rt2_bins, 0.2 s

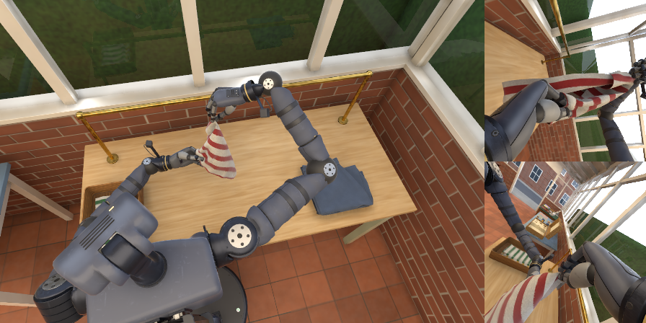R 470 -273 545, 10 41 -91, 22 88 43, 0, tips 15 38 125, 21 50 126, 4 49 125, -12 47 122, -27 49 109. L 450 -203 349, -67 -64 38, -59 77 25, 0, tips 15 -42 126, 25 -51 126, 4 -49 127, -13 -47 122, -28 -49 109. Base. Camera -104 -151 1273, 46 -19 -87, -32 -95 3

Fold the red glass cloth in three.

0 133 128 125 129 127 115 255 128 128 128 128 128 128 128 128 128 128 128 128 128 128 128 134 134 129 132 112 125 255 128 128 128 128 128 128 128 128 128 128 128 128 128 128 128 128 128 128
